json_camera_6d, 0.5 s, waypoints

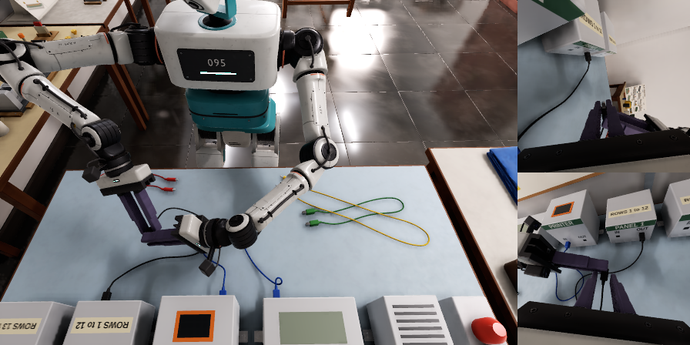R -286 145 689, 28 89 36, -93 16 32, 30. L -279 171 673, -93 15 33, -36 -56 -75, 13. Base. Camera 1544, -1 -57 -82
{"right": {"position": [-0.286, 0.145, 0.689], "rotation": [-0.228, 0.421, -0.878, -0.933, 0.163, 0.320], "gripper": 0.030}, "left": {"position": [-0.279, 0.171, 0.673], "rotation": [-0.067, 0.817, -0.573, -0.356, -0.556, -0.751], "gripper": 0.013}, "base": [0.000, 0.000, 0.000]}

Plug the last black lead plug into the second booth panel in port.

{"right": {"position": [-0.286, 0.145, 0.689], "rotation": [-0.223, 0.422, -0.879, -0.933, 0.167, 0.317], "gripper": 0.000}, "left": {"position": [-0.280, 0.171, 0.673], "rotation": [-0.066, 0.816, -0.574, -0.355, -0.556, -0.751], "gripper": 0.030}, "base": [0.000, 0.000, 0.000]}
